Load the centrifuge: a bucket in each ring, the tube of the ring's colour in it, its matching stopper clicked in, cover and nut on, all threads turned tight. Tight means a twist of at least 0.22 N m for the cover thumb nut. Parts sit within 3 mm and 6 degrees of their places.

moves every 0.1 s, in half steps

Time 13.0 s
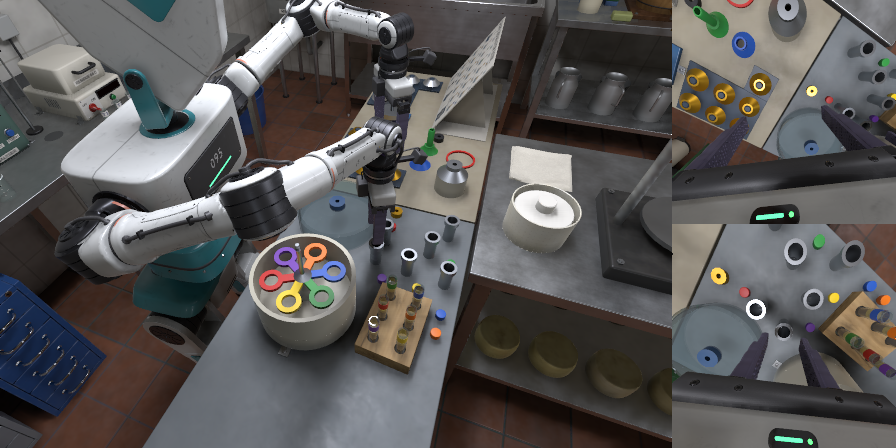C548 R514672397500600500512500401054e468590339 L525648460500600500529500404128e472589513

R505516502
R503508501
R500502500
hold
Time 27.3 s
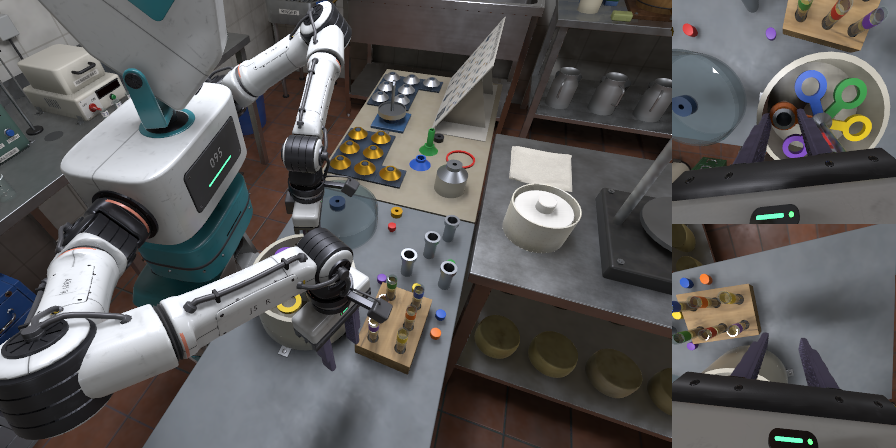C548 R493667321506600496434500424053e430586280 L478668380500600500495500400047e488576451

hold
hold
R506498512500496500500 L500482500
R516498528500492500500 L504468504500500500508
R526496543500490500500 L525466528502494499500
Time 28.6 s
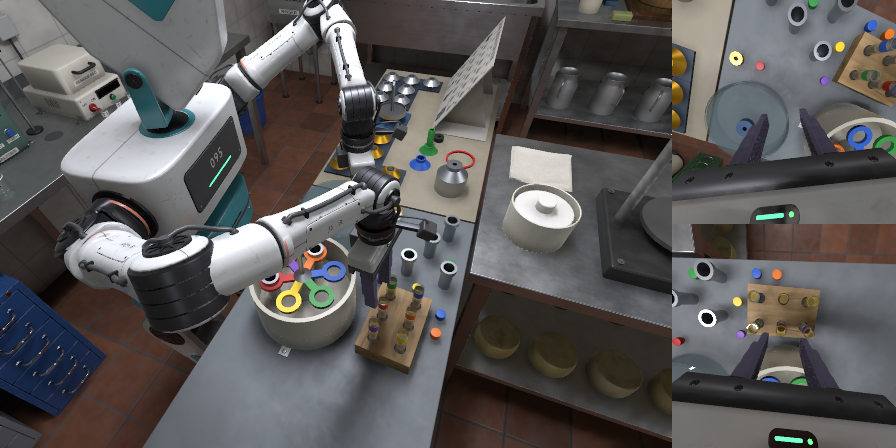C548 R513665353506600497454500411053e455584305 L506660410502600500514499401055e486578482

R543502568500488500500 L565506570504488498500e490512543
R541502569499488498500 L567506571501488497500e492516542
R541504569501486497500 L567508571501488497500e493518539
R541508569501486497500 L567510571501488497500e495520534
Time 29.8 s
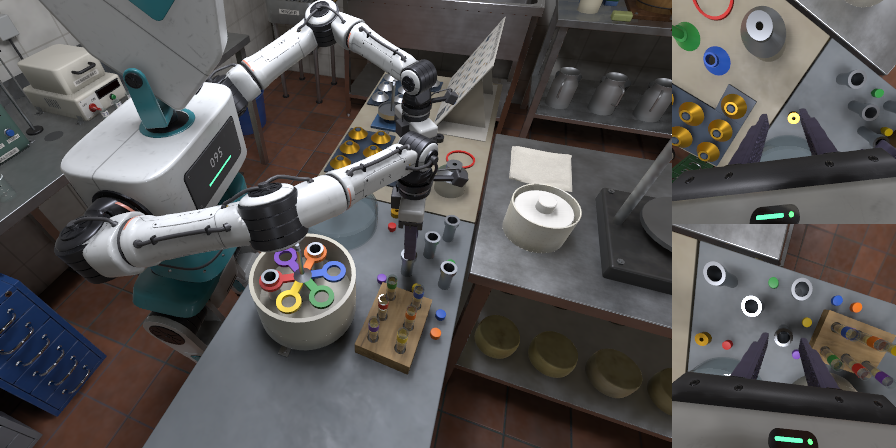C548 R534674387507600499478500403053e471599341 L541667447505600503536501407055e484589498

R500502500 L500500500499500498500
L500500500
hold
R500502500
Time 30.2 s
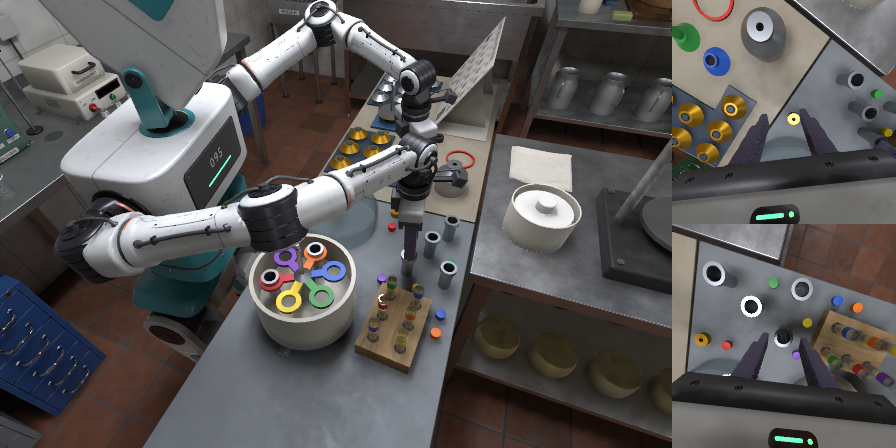C548 R534674387507600499478500403053e471599341 L541667447506600502536500407055e484589498

R500514500
R500528500
R500534500
R500534500e504514504
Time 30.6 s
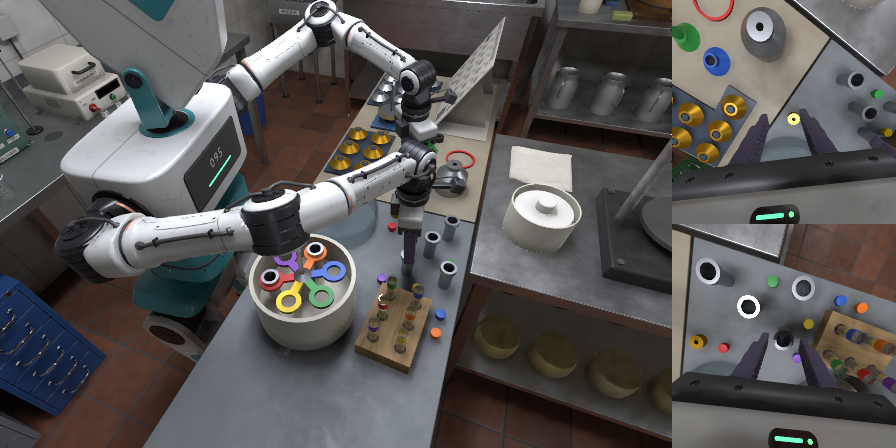C548 R534679387507600499478500403053e472602341 L541667447506600502536500407055e484589498

R500526500e503506505
R500514500
hold
hold
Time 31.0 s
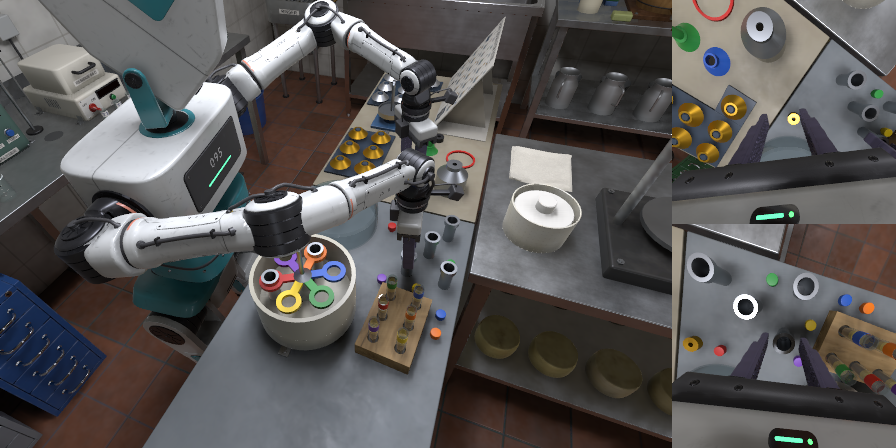C548 R534683387507600499478500403053e472602341 L541667447506600502536500407055e484589498

hold
R500500500500500500478
hold
hold
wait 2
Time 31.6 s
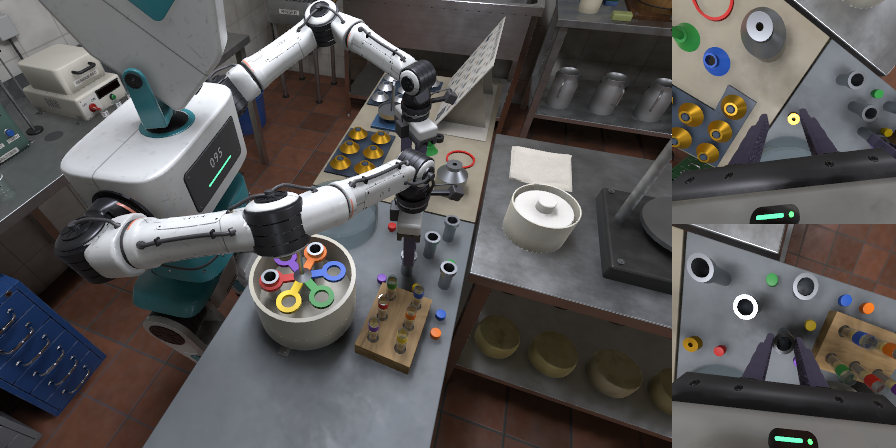C548 R534683387507600499478500403036e472602341 L541667447506600502536500407055e484589498

hold
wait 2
R500482500 L504500494
R499462498 L509500487500504500500
R494438492 L516500478500506500500
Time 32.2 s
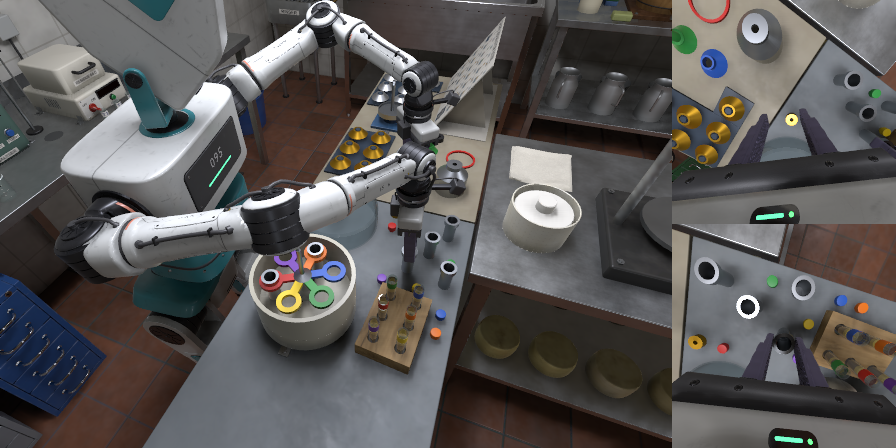C548 R533678387507600499478500403036e471601341 L542668445506600502534500406055e485589497

R483420484 L521502471500506500500e515496468
R470414472 L524502468500506500500
R459416463e475440450 L523502466500508500500
R446426455e464438438 L525504465500508500500
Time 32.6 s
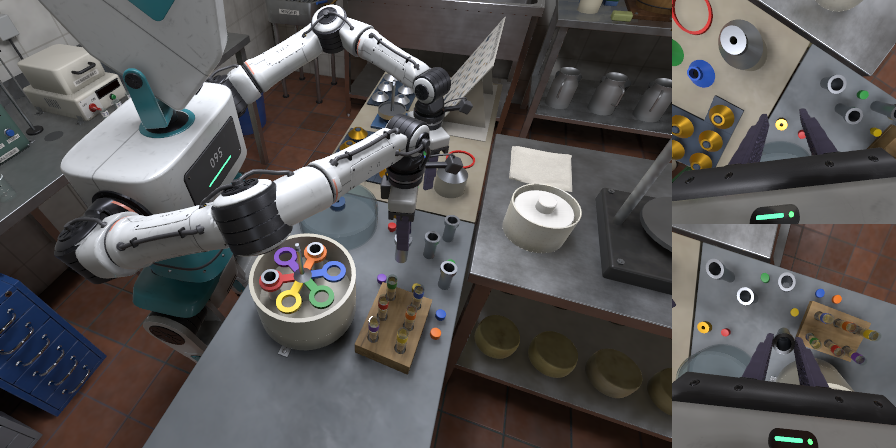C548 R526659380508600499478501403036e467589332 L548668438506600502529500404055e489589489

R437436451 L526504467500506500500
R429446448 L526504467499506498500
R425454448499500503500 L525504465499508498500
R420462448 L525504465499508498500
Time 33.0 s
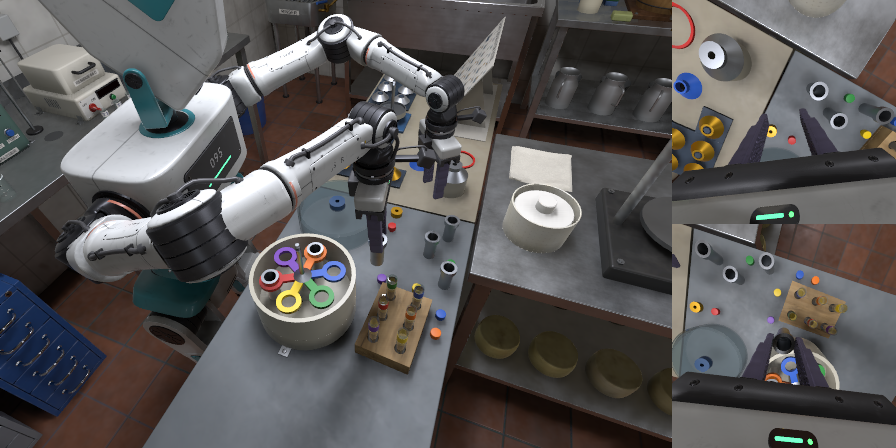C548 R510647369508600499478501403036e457578315 L553669430506600502524500403055e493592480

R416468448 L526506467500506500500
R412476450e440478434 L526506467500506500500
R411480453e435482439 L523506466499506498500
R408488455e436492440 L524508468501506497500
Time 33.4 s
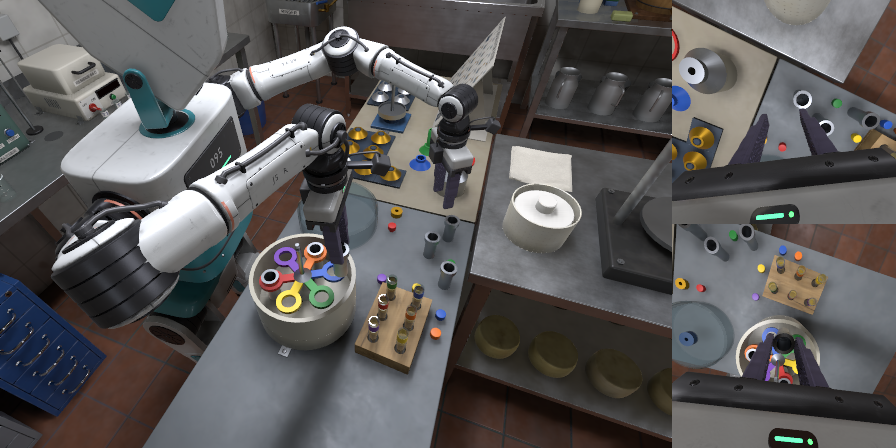C548 R491642358508600499478501403036e443574300 L559671423506600501520500402055e496595470

R405494458e437498442 L526508467501508497500
R407504462e439504446 L524510468500508500500
R412512468e445510454 L521512471500506500500
R433522478e461514466 L517512476499506498500
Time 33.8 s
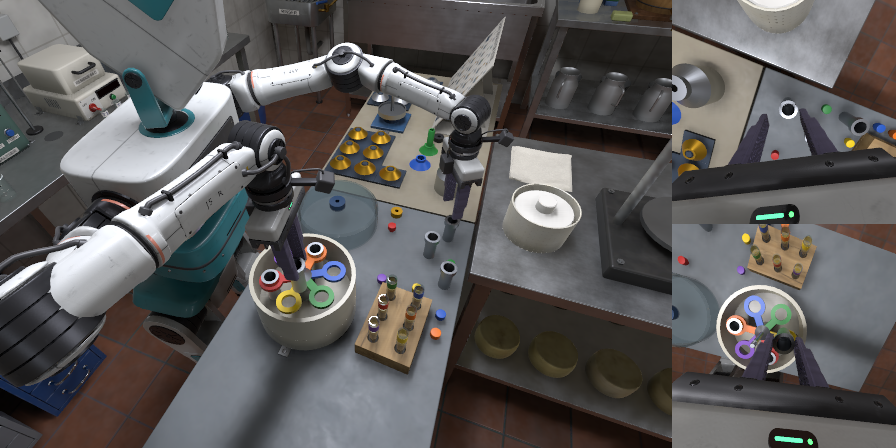C548 R471643350508600499478501403036e429574287 L563673416506600501514500401055e498600459

R455528487 L514512484499504498500
R475524495 L510510493
R490516498 L503506496
R497508499
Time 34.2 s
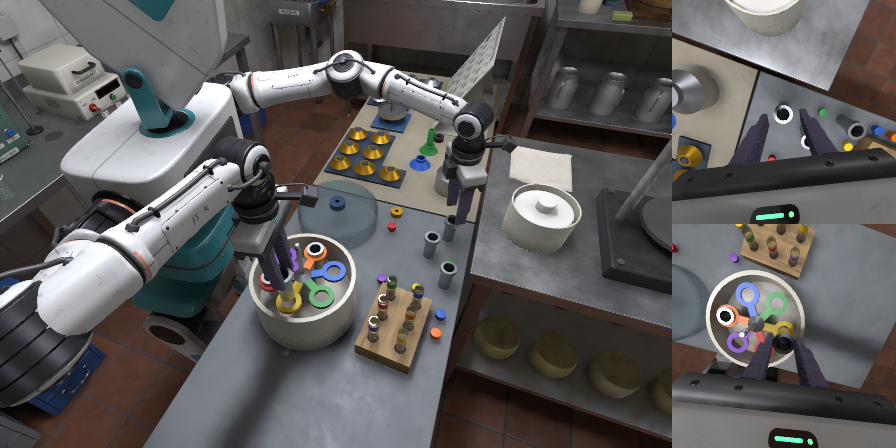C548 R467648349507600499478500403036e426577284 L565675414506600501513500401055e498602455

hold
L501500502
hold
R500502500
R500512500 L500506500
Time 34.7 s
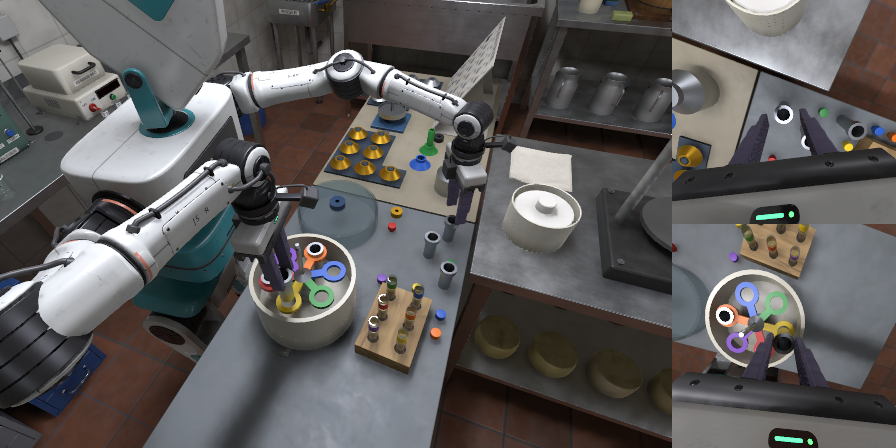C548 R466649349507600499478500403036e426577284 L565675414506600501513500401055e498602456

R500524500 L501512502
R502534499 L499518503
R500542500 L498522501500502500500
R500554500 L498522501
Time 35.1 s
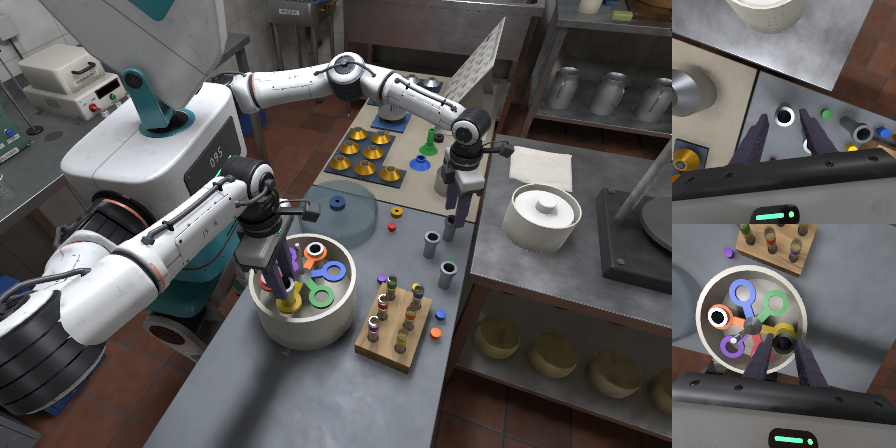C548 R467657349507600499478500403036e428580283 L565679415506600501512500401055e499604456

R501560502e516514501 L500522500
R501550502 L500518500
R500534500 L500514500
R500520500 L500508500
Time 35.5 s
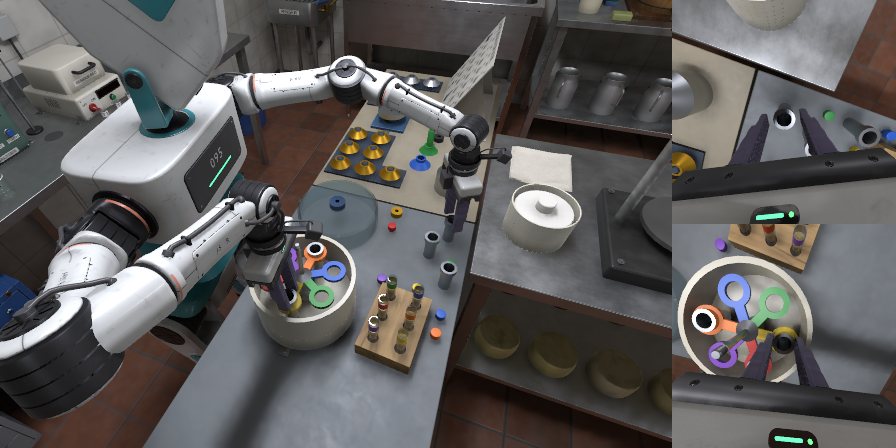C548 R467667349507600499478500403036e431583283 L565683415506600501512500401055e499606457

R500510500 L500506500
R500504500
hold
hold
R500500500
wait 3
R500500500500500500510 L500500500500500500477
hold
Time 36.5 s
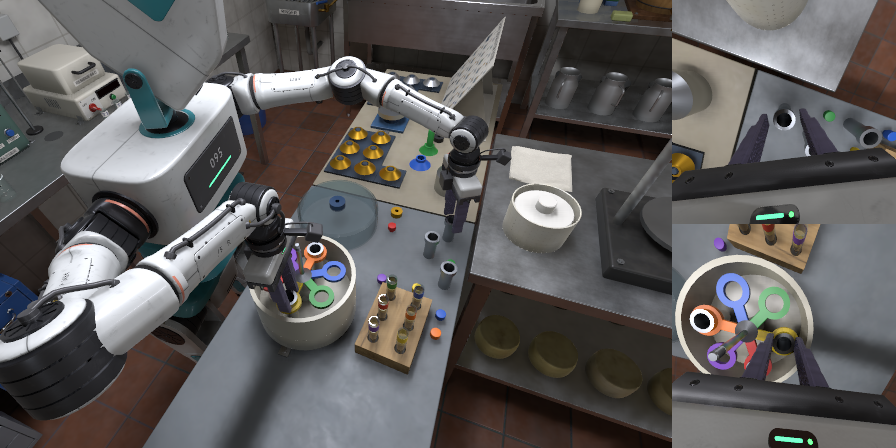C548 R467668349507600499478500403036e432583283 L565683415506600501512500401055e499606457

hold
hold
hold
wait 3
R500492500 L500482500
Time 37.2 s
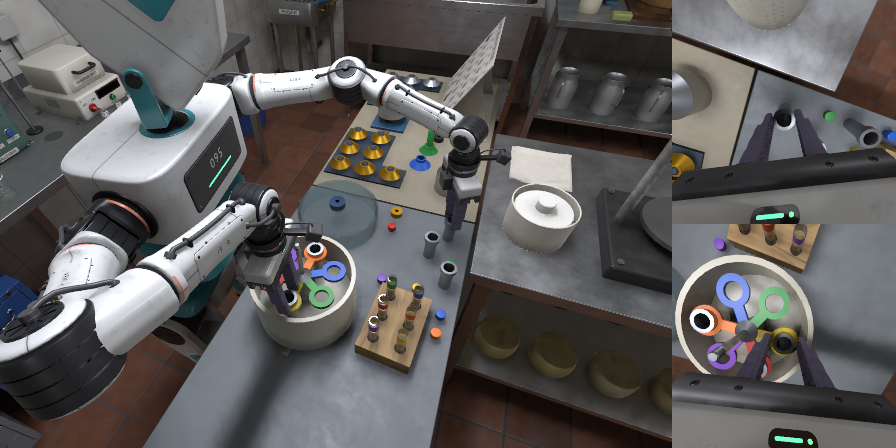C548 R467668349507600499478500403046e432583283 L565683415506600501512500401037e499606457

R499482498500500500508 L497462499
R503472492499504498500 L490440494
R507470483498510496500 L480426488
R512478471498514496500 L467420479500502500500
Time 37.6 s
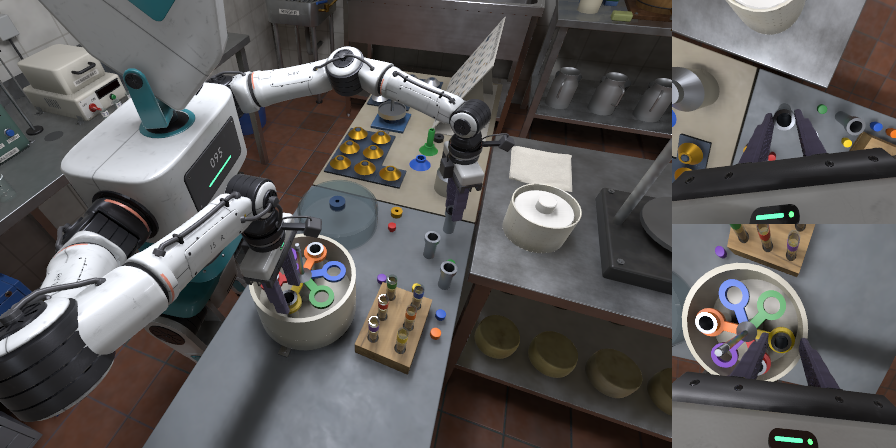C548 R467662347508600498474500403054e429582282 L562671413507600501512500401037e498600458

R519486461500518496500 L453426470500504500500e485444510
R522492455499520494500 L440436461501506502500
R523496453497518495500 L431446456
R523498453496518496500 L427456454498504501500
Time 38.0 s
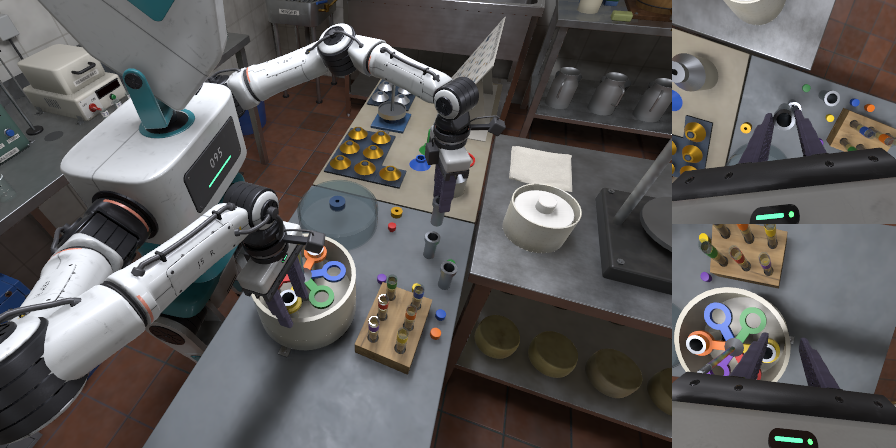C548 R472660338512599496461501408054e423584278 L550657405507600501509501400037e495589460

R523500453496520496500 L425464453498506501500
R525502452496520493500e481506489 L422470452
R524504450496518493500 L420476448501504502500
R524506450497518495500 L420480448501506502500e485472483
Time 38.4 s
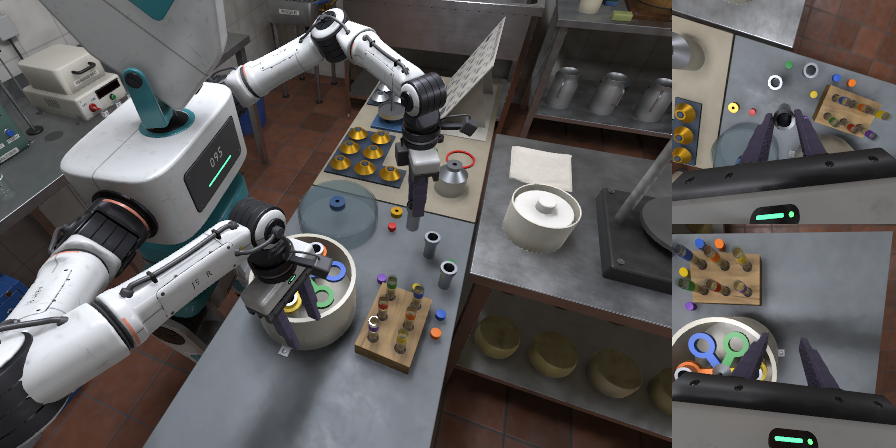C548 R477660327515599491448500415054e419586276 L533650394507600501505500400037e492582460

R524508450496520496500 L418484448498506501500e484472481
R525506452496520496500 L418486449498504501500e485476479
R523508453496518496500 L418488449501506502500e486480471
R523510453495518494500 L419492447501506502500e486482467
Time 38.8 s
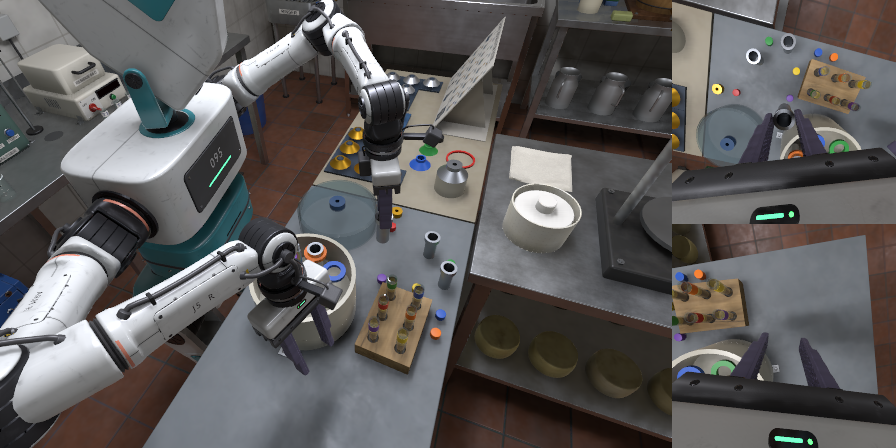C548 R483662316516598486436500423054e417589274 L514646383507600500501500400037e488576454

R523510453495518494500 L418496448498504501500e485484465
R521512458496518496500 L421496450498504501500e485486465
R518512464496518496500 L426500455500506500500e486488462
R512514471496514497500 L438504462500506500500e487492466
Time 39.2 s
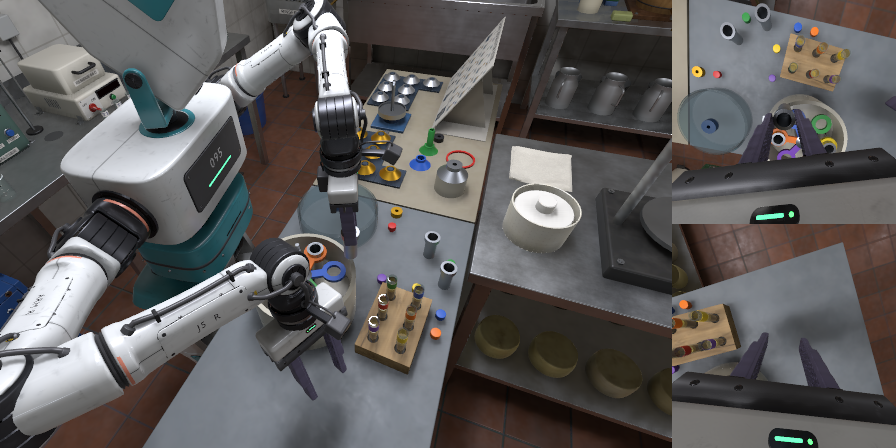C548 R487665306517597481425500433054e417590273 L496646372507600500497500400037e484573446

R508512480496510497500 L454506472e489496474
R506508490 L473508482499502503500e495500485
R504506498500502500500 L488506490
L496504497
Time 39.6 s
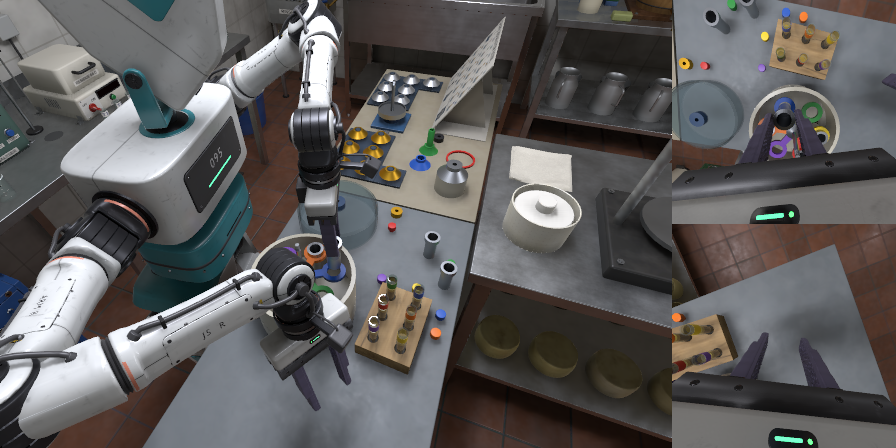C548 R489667303517596479422500437054e418591273 L490647367506600500495500400037e483572442

hold
hold
hold
L500514500
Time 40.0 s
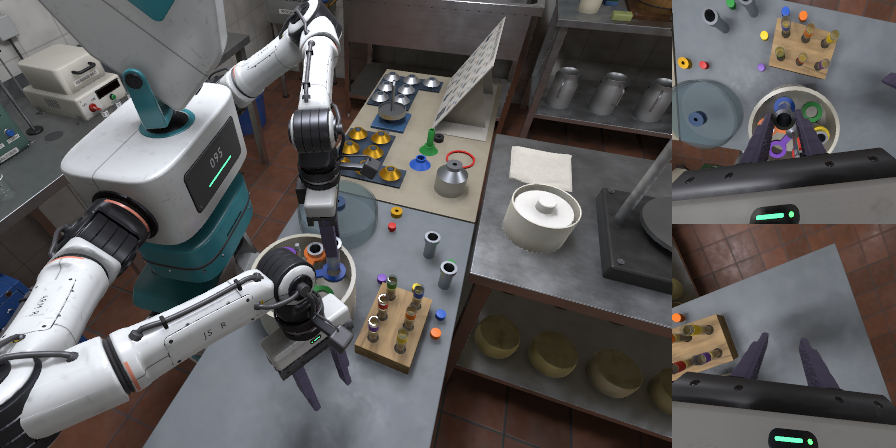C548 R489667303517596479422500437054e418591273 L489648367506600500495500400037e483572442

L500528500
L500538500
L500544500
L499554498
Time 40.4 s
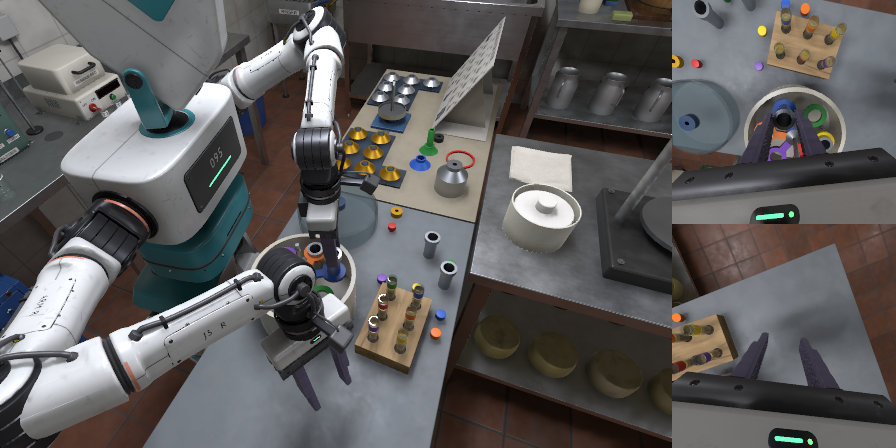C548 R489667303517596479422500437054e418591273 L489657367506600500495500400037e485575441

L500558500
L500550500e505514493
L500534500
L498520501
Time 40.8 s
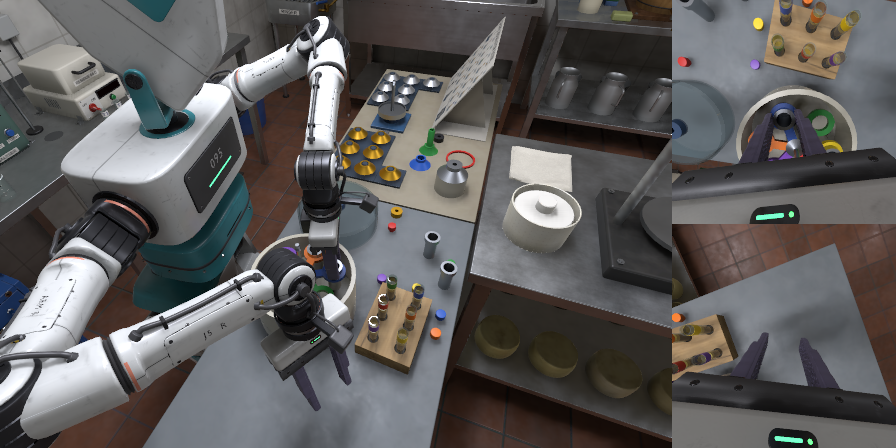C548 R489667303517596479422500437054e418591273 L489667367506600500495500400037e487579440

L500512500
hold
hold
L500502500499500498510
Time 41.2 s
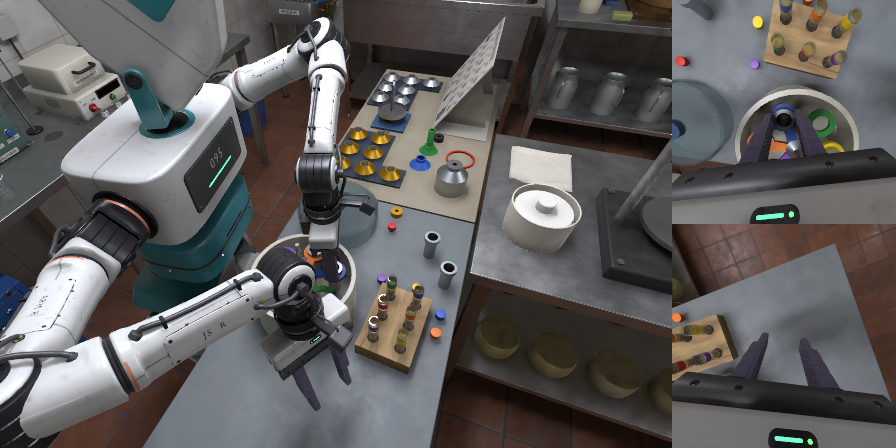C548 R489667303517596479422500437054e418591273 L489668367506600500495500400037e487580440

L500502500499500498509
L500502500500500500500
hold
hold
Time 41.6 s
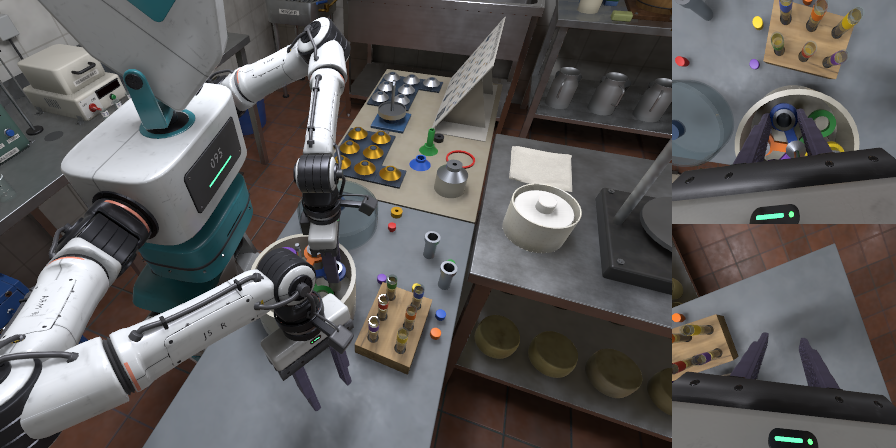C548 R489667303517596479422500437054e418591273 L489668367506600500495500400046e487580440

hold
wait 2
R512500510500494500500 L501484502
R524498526500488500500 L503468505500500500508
R541496546500484500500 L518466527501496502500
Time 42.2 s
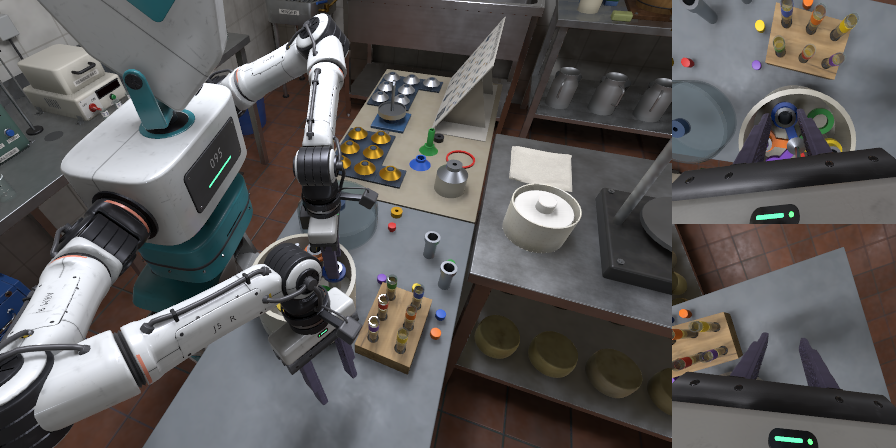C548 R493667307518596480426500433054e421590275 L490664368507600500495500400046e486578441

R556494562500478500500e561476536 L533472553501490502500
R567494571500476500500e569478544 L542482571499488503500
R570494577499476498500e572484549 L544492579499490503500
R570496577501476497500e569490553 L546498578501490502500
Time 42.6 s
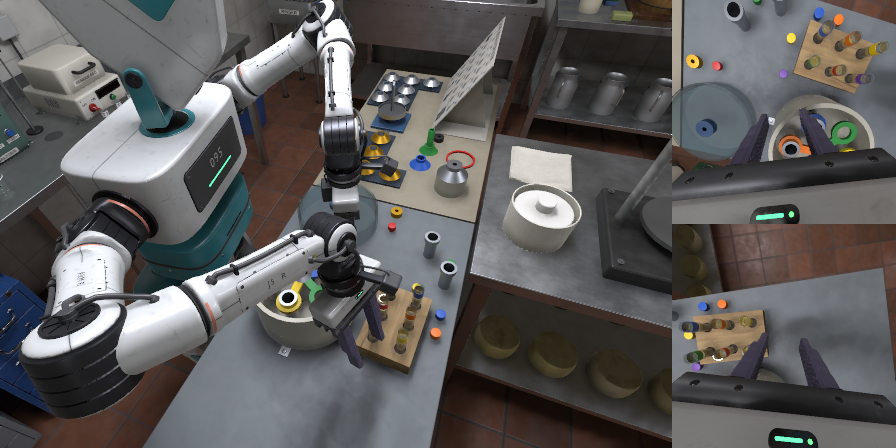C548 R507666323522596483440499420054e436586284 L499660384505600500504499400054e488577455

R570496577502476499500e565496554 L547500579501490502500
R569498575500476500500e563502558 L547502579501490502500
R572498576499476498500e559506560 L547504579501490502500
R572498576501478497500e556510562 L548504577501490502500
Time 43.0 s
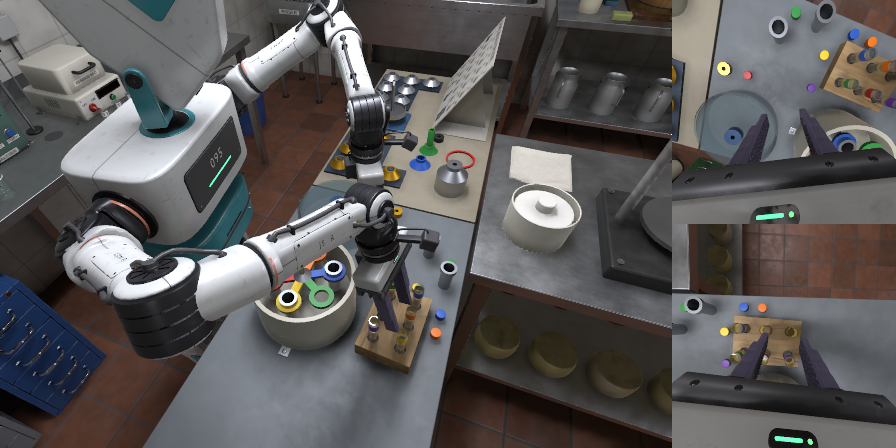C548 R523665341524596487455499411054e450586298 L510661402503600500512499401054e489579471

R569500575502478499500e552514563 L546504578502490504500
R569502575502476499500e549518567 L547506579501490502500
R571504574501476497500 L549508579501490502500
R572506576499476498500 L546510578501490502500e490514547
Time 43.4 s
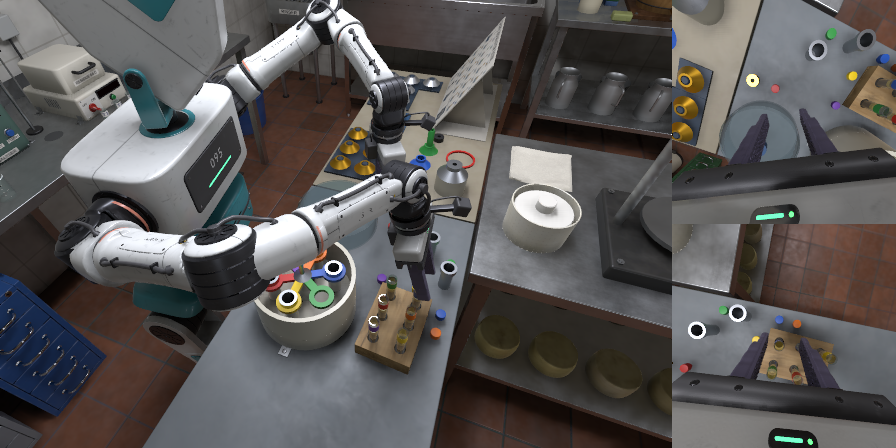C548 R537666355526596492470500405054e462590313 L519662417502600500518500402054e487582485

R569508575499476498500 L546512578501490502500e489512544
R567514571501476497500 L545512576501490502500
R564520564501476497500 L541512569501490502500
R550526551501480497500 L535514556500490500500
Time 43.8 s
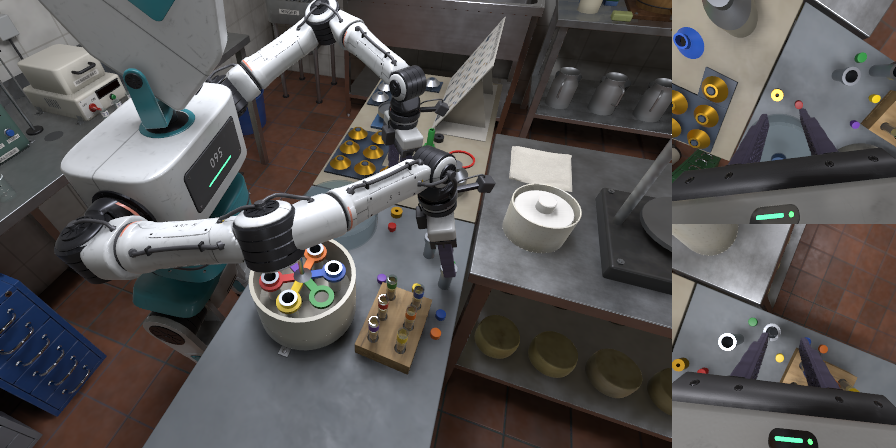C548 R553670373526596498490500401054e471600333 L530665435500600500527500404054e485586494

R535528534499486498500 L526514543500492500500
R520520517499492498500 L514510524
R507514505 L505508511502498499500
L502504504
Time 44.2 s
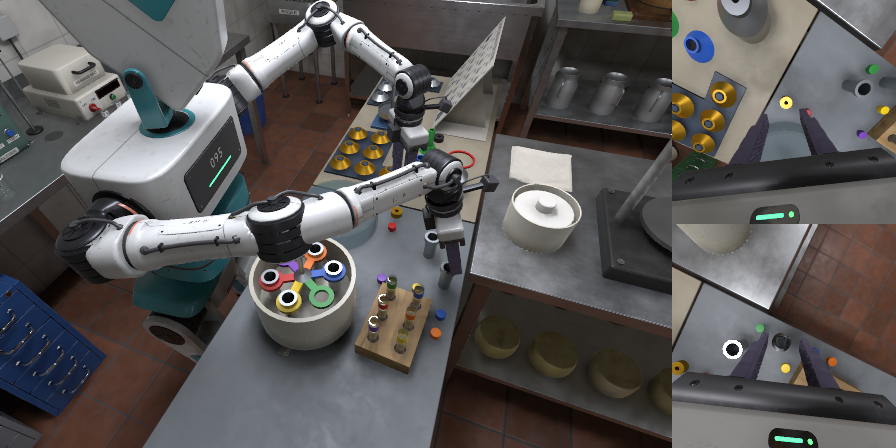C548 R556674377527596499495500400054e472605341 L533667440500600500530500405054e485589497

L500502500500500500500
L500500500
hold
R500502500
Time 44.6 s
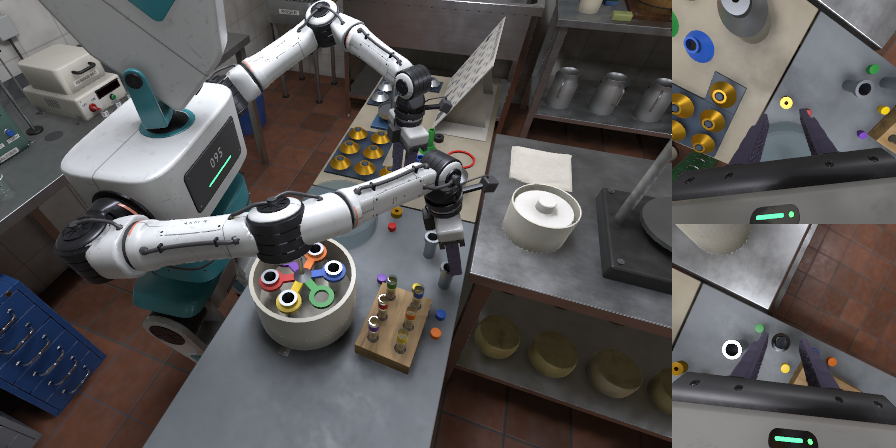C548 R556674376527596499495500400054e472605341 L533667440499600500530500405054e485589497

R499514503
R499528507
R499536507
R499534503
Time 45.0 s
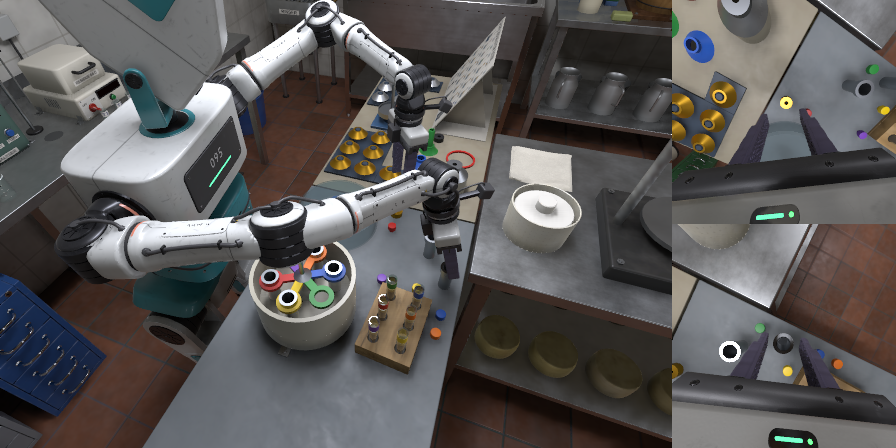C548 R556679377527596499495500400054e473608341 L533667440500600500530500405054e485589497

R500524500
R500514500
R500506500
hold
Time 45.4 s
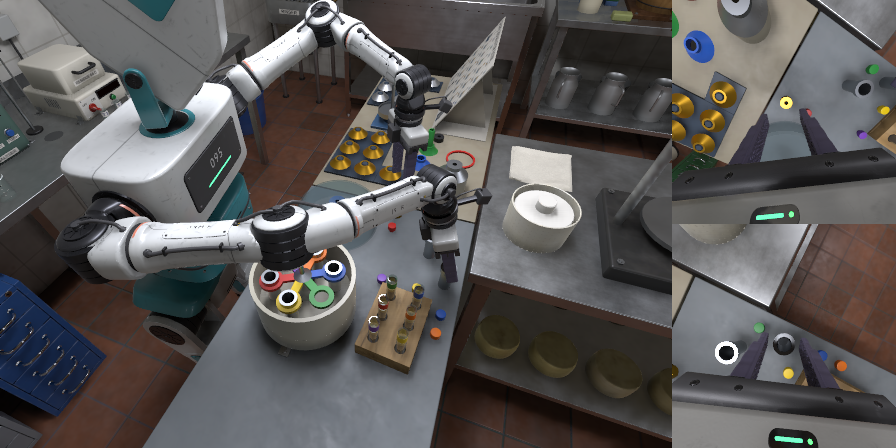C548 R556683378527596499495500400054e473610341 L533667440500600500530500405054e485589497

hold
hold
R500500500500500500477
hold
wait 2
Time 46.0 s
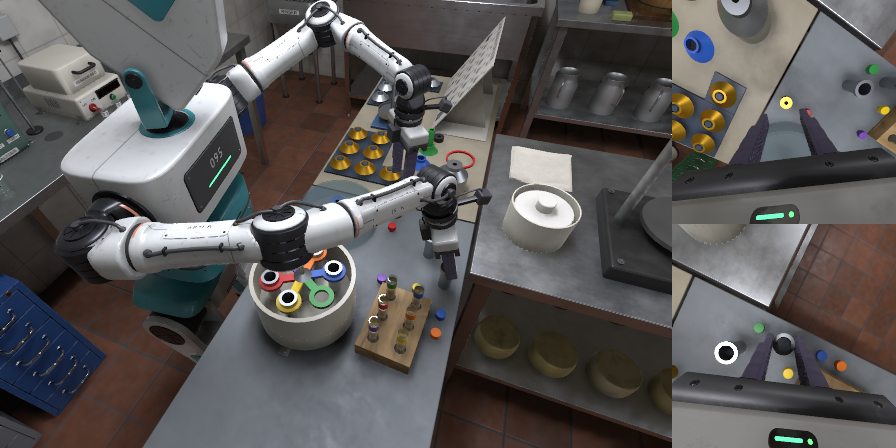C548 R556683377527596499495500400037e473610341 L533667440500600500530500405054e485589497

hold
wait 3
R500482500e499486503 L504500494
R497462499e496472497 L508500485500502500500
R492442497500502500500e492462488 L511502472500504500500
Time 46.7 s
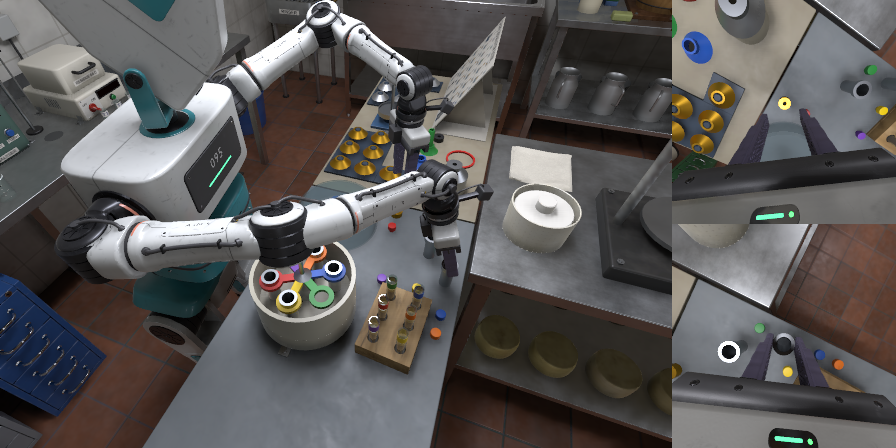C548 R556679377528596498495500400037e473607341 L534667439499600500529500404054e486589495

R481426494e491452478 L513502464500506500500
R464420487500506500500e487442462 L514502461500506500500
R450422481500508500500e480438447 L516502461500504500500
R436434476501508502500e471440438 L518504460500504500500
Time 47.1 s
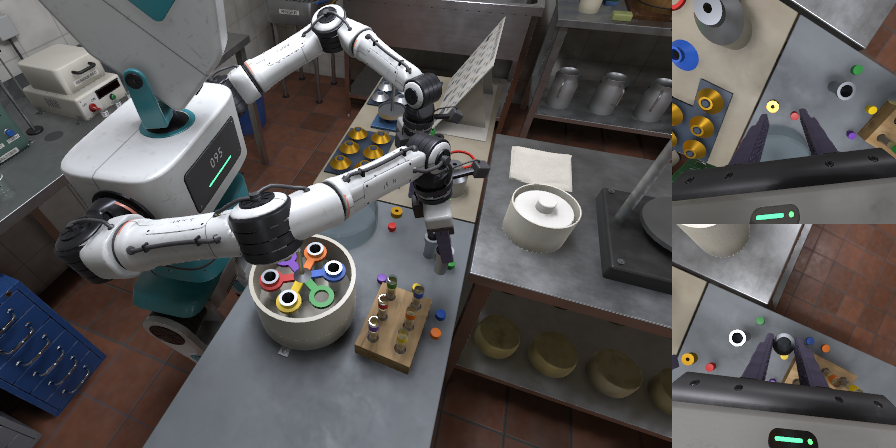C548 R549662375528596497491500400037e469595332 L537668430499600500525500403054e490589487

R427444474501510502500 L517504458499506498500
R420454471501512502500 L517504458499506498500
R415462469501512502500 L518504460500504500500
R412470468499510503500 L518504460500504500500e512502453
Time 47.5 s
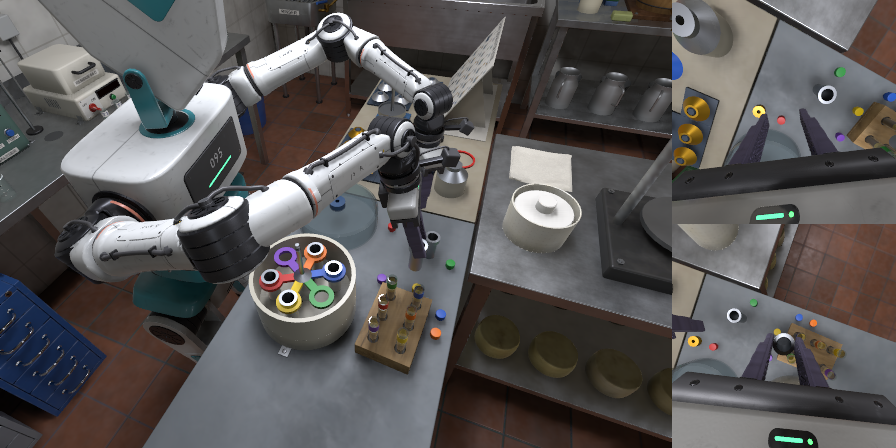C548 R534652369528596496483501401037e460583317 L540669422499600500522500402054e493591478

R412476468499510503500 L517506458499506498500
R410482467499512503500e452468448 L518506460
R408486468501512502500e448472450 L518506460500504500500
R407490466501512502500e448478450 L518508460500506500500
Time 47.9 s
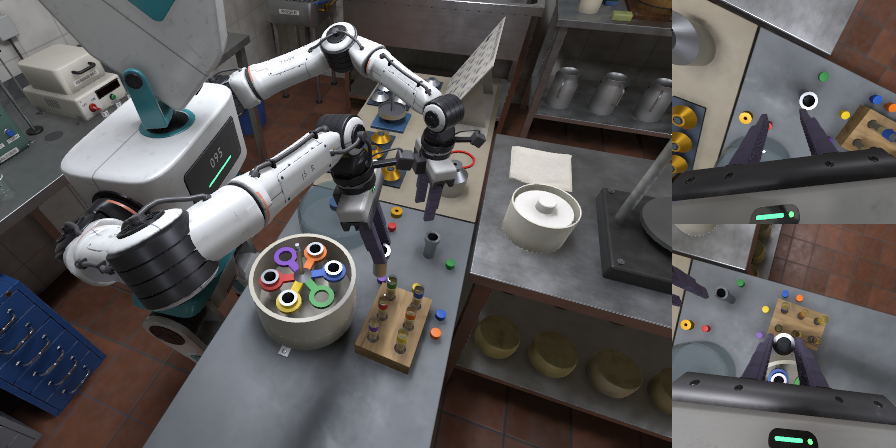C548 R511647361528596493474501403037e449576305 L545670412499600500518501402054e496593467

R409494465499512503500 L517508458499506498500
R412498468499512503500 L516510461499504498500
R416500471499512503500 L516512465499504498500
R431504474501512502500 L513512473500504500500
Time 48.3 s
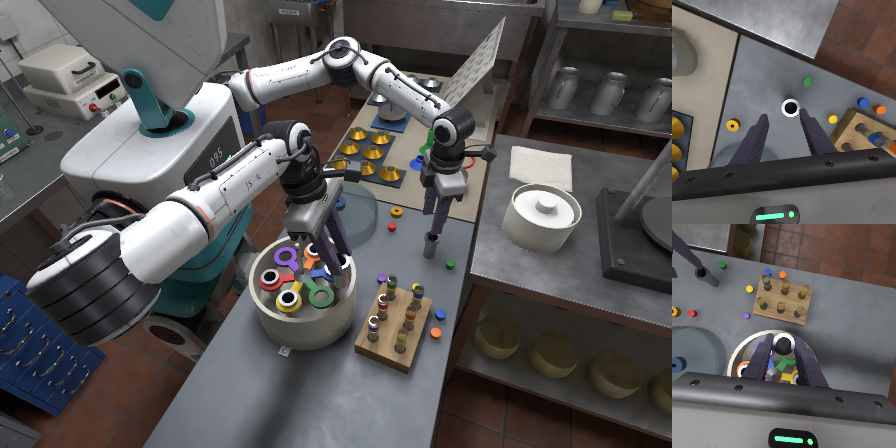C548 R492646354527596490466500406037e438574295 L548672403499600500514500401054e497597457

R448508481501510502500 L508512480500504500500
R470510488 L505510488
R487508496 L503506496
L502502499
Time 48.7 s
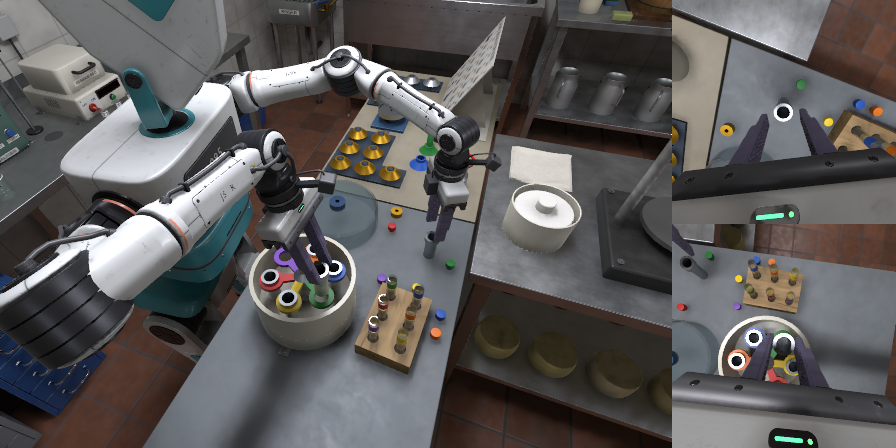C548 R484647351526596490462500408037e434574291 L550674400499600500512500401054e497599453

hold
R500500500 L500500500
hold
R500502500
R498512501e499498503 L500506500
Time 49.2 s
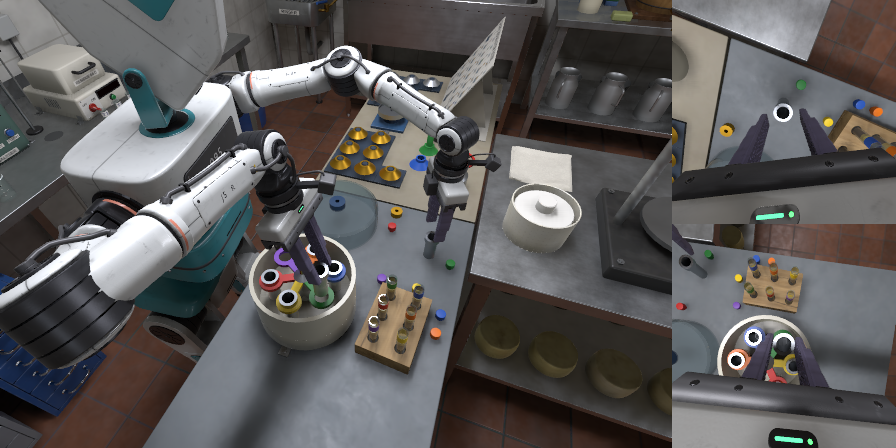C548 R484648351526596490462500408037e434575291 L550675400499600500513500401054e498599453

R497524499e502500504 L498512501
R500534500 L497518504
R500544500 L499522503
R500554500 L498524501
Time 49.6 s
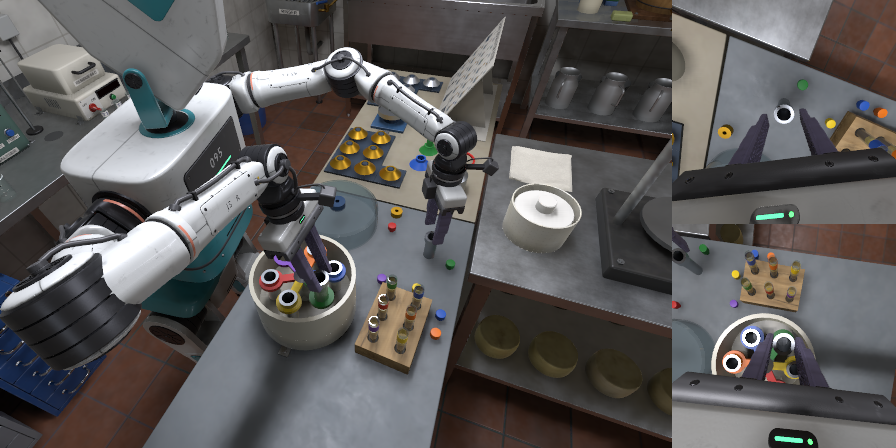C548 R484654351526596490462500408037e436576291 L549678401499600500513500401054e498601454

R500560500 L498522501
R500550500 L500518500
R498534501 L500514500
R498520501 L500510500
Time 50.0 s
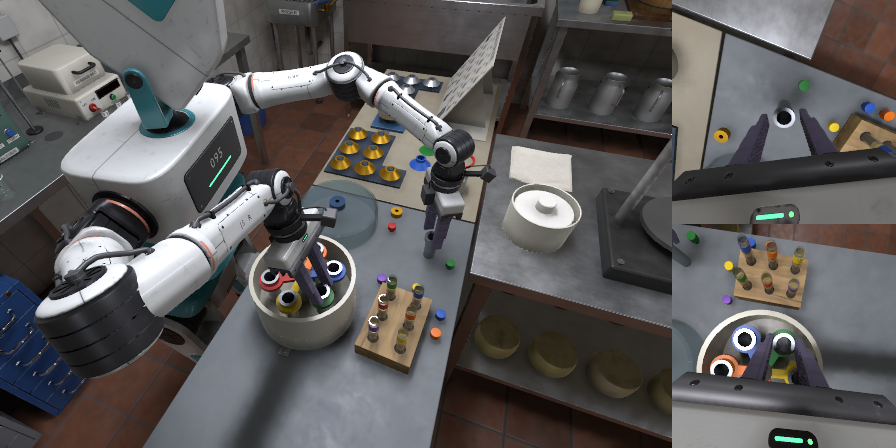C548 R484666351525596489462500408037e440580291 L549682401499600500513500401054e498603454

R500512500 L500506500
hold
hold
R500502500500502500510 L500500500500500500477
R500502500500502500509
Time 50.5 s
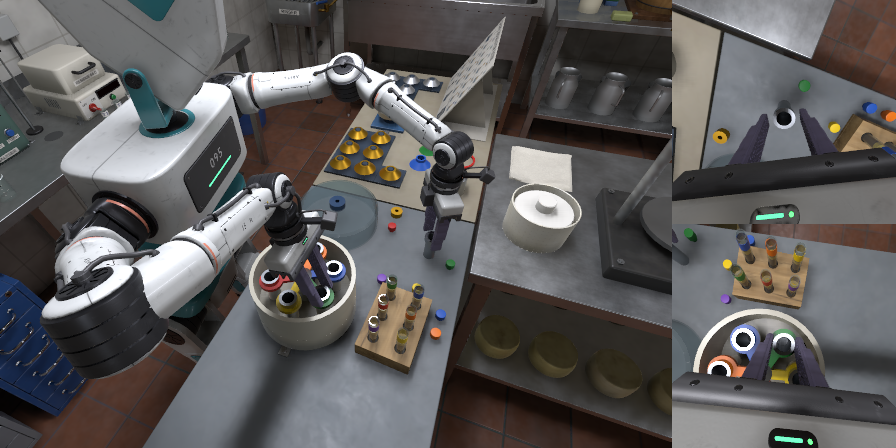C548 R484667351526596489461500408037e441581291 L549683401499600500513500401054e498603454

hold
hold
hold
hold
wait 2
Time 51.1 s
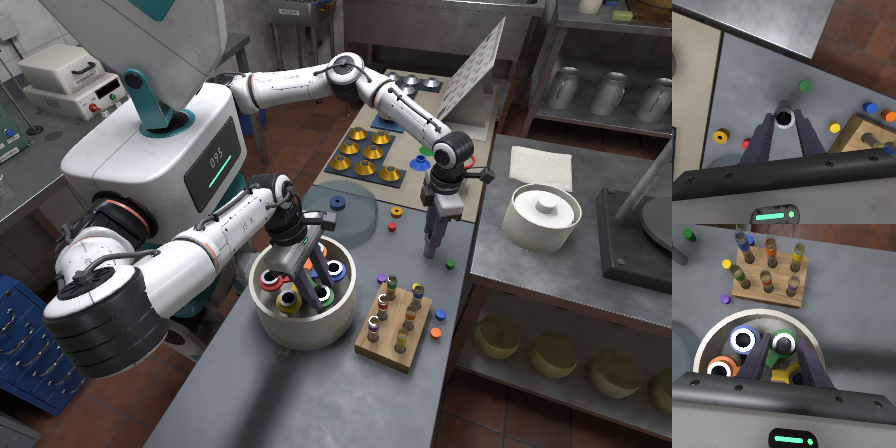C548 R484668351526596489461500408046e441581291 L549683401499600500513500401036e498603454

R500484500 L497482499
R504470498501500502491e487484500 L493464499e496472504
R521464489504504507500 L475448499e490456516
R543468478506510512500 L453438499
